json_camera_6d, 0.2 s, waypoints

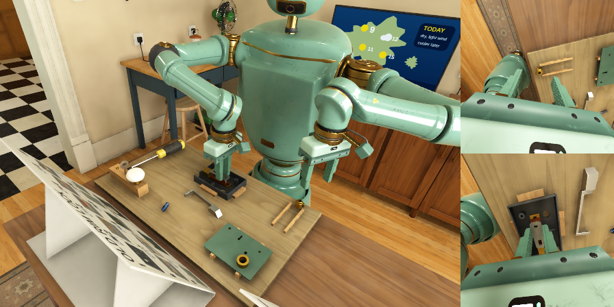R -22 58 803, -3 83 56, -63 42 -66, 21. L 212 65 680, -4 83 56, -91 20 -36, 60. Base. Camera 551, 4 -83 -56
{"right": {"position": [-0.022, 0.058, 0.803], "rotation": [0.780, 0.371, -0.504, -0.625, 0.420, -0.658], "gripper": 0.021}, "left": {"position": [0.212, 0.065, 0.680], "rotation": [0.414, 0.521, -0.747, -0.910, 0.202, -0.363], "gripper": 0.060}, "base": [0.000, 0.000, 0.000]}

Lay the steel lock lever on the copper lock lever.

{"right": {"position": [-0.021, 0.061, 0.805], "rotation": [0.780, 0.371, -0.504, -0.625, 0.420, -0.658], "gripper": 0.000}, "left": {"position": [0.212, 0.065, 0.680], "rotation": [0.414, 0.521, -0.747, -0.910, 0.202, -0.363], "gripper": 0.060}, "base": [0.000, 0.000, 0.000]}
